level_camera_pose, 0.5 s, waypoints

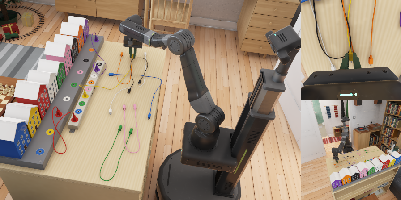R -30 1065 1461, 0 100 0, -100 0 7, 12. Base. Camera 1962, 5 70 71, 100 -7 0
R493766615500600500400500507012 B500500500

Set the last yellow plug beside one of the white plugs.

R502766611500600500420500560000
